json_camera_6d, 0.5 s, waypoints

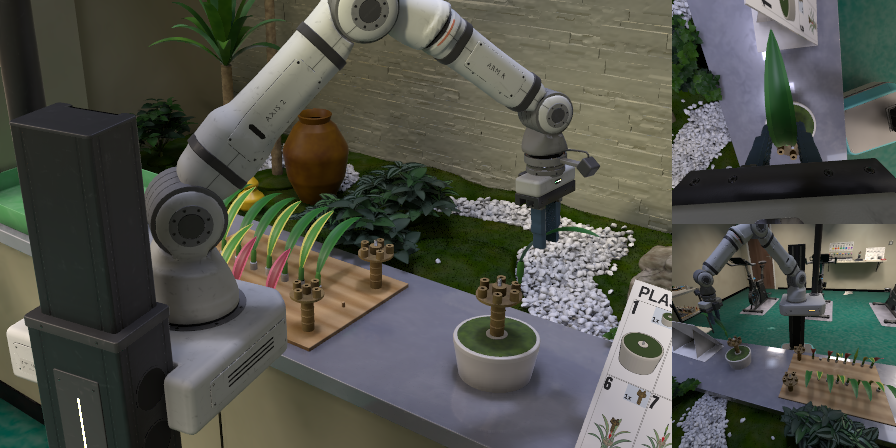R 359 24 1628, 8 93 35, -71 30 -64, 29. Base. Camera 999, -2 -91 -41
{"arm": {"position": [0.359, 0.024, 1.628], "rotation": [0.704, 0.193, -0.684, -0.706, 0.303, -0.641], "gripper": 0.029}, "base": [0.000, 0.000, 0.000]}

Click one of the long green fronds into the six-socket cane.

{"arm": {"position": [0.361, 0.027, 1.628], "rotation": [0.701, 0.191, -0.687, -0.708, 0.302, -0.638], "gripper": 0.000}, "base": [0.000, 0.000, 0.000]}
